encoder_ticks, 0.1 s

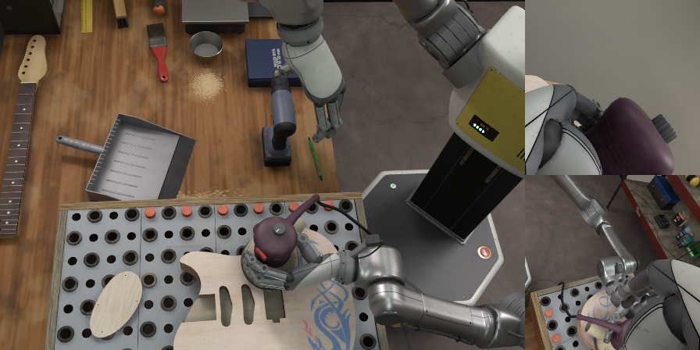R joints 140 69 -126 67 -28 95 115, 552 -288 580, -4 -26 -97, 13 96 -26, 104, tips 9 -10 133, 25 112 135, 7 113 135, -11 113 131. L joints 60 17 -40 79 -138 21 -79, 700 -228 333, 2 -100 0, -100 -2 0, 78, tips 11 -2 134, 25 -97 136, 6 -95 135, -11 -96 131. Torso joints 642. Camera 1065 -9 1342, -41 -27 -87, -65 76 7
3645,2838,615,2809,1726,3127,3352,104,9,-10,133,25,112,135,7,113,135,-11,113,131,2736,2237,1589,2950,475,2282,1152,78,11,-2,134,25,-97,136,6,-95,135,-11,-96,131,642

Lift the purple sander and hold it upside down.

3644,2838,615,2809,1726,3127,3353,104,9,-10,133,25,112,135,7,113,135,-11,113,131,2737,2218,1599,2941,457,2290,1154,72,12,-5,134,25,-93,136,6,-90,135,-11,-91,131,642
